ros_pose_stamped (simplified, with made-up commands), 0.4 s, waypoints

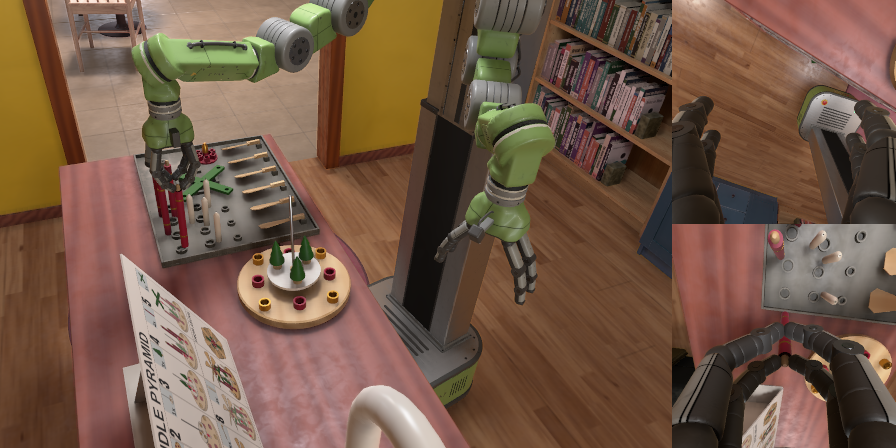R 656 -47 213, 1 -1 -100, -100 6 -1, 0, tips 18 -6 146, 18 7 146, -18 11 147, -18 -10 147. L 332 498 237, 1 0 -100, 27 -96 0, 126, tips 18 74 147, 18 -74 147, -18 -74 147, -18 74 147. Base. Camera 965 945 879, -47 -64 -61, -83 56 4
right_pose: {position: {x: 0.6562, y: -0.0470, z: 0.2129}, orientation: {x: -0.686, y: 0.728, z: -0.009, w: 0.001}}
right_gripper: {position: 0.0000}
right_thumb: {thumb_x: 0.0184, thumb_y: -0.0059, thumb_z: 0.1460}
right_index: {index_x: 0.0184, index_y: 0.0071, index_z: 0.1457}
right_middle: {middle_x: -0.0184, middle_y: 0.0111, middle_z: 0.1468}
right_ring: {ring_x: -0.0184, ring_y: -0.0100, ring_z: 0.1471}
left_pose: {position: {x: 0.3319, y: 0.4981, z: 0.2371}, orientation: {x: -0.990, y: -0.139, z: -0.003, w: 0.001}}
left_gripper: {position: 0.1261}
left_thumb: {thumb_x: 0.0184, thumb_y: 0.0740, thumb_z: 0.1466}
left_index: {index_x: 0.0184, index_y: -0.0741, index_z: 0.1465}
left_middle: {middle_x: -0.0184, middle_y: -0.0741, middle_z: 0.1465}
left_ring: {ring_x: -0.0184, ring_y: 0.0741, ring_z: 0.1465}
base: {forward: 0.0000, left: 0.0000, turn_left: 0.000}

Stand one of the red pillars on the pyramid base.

right_pose: {position: {x: 0.6118, y: 0.0391, z: 0.2344}, orientation: {x: -0.769, y: 0.639, z: -0.007, w: 0.000}}
right_thumb: {thumb_x: 0.0184, thumb_y: -0.0038, thumb_z: 0.1451}
right_index: {index_x: 0.0184, index_y: 0.0037, index_z: 0.1442}
right_middle: {middle_x: -0.0184, middle_y: 0.0049, middle_z: 0.1446}
right_ring: {ring_x: -0.0184, ring_y: -0.0037, ring_z: 0.1449}
left_pose: {position: {x: 0.3318, y: 0.4988, z: 0.2370}, orientation: {x: -0.990, y: -0.139, z: -0.003, w: 0.001}}
base: {forward: 0.0001, left: 0.0001, turn_left: 0.000}
